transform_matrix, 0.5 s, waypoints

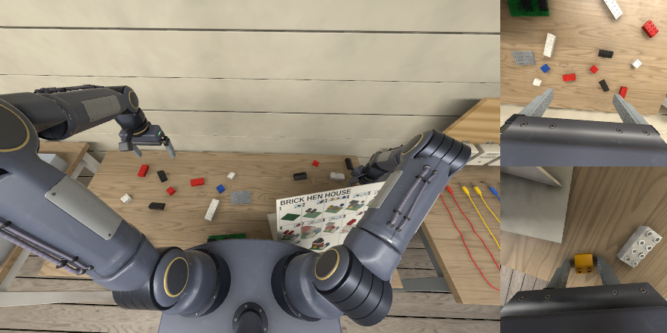R 467 -497 19, 0 0 -100, 87 50 0, 50. L 437 344 308, 0 0 -100, 0 100 0, 110. Base. Camera 44 1 835, 55 1 -83, 2 -100 0
right matrix: -0.498 0.867 -0.002 0.467 0.867 0.498 0.005 -0.497 0.005 0.000 -1.000 0.019; gripper: 0.050
left matrix: -1.000 0.000 -0.002 0.437 0.000 1.000 0.001 0.344 0.002 0.001 -1.000 0.308; gripper: 0.110
base: 0.000 0.000 0.000

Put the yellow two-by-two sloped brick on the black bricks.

right matrix: -0.498 0.867 -0.001 0.467 0.867 0.498 0.004 -0.497 0.004 0.001 -1.000 0.019; gripper: 0.013
left matrix: -1.000 0.000 -0.001 0.437 0.000 1.000 0.001 0.344 0.001 0.001 -1.000 0.308
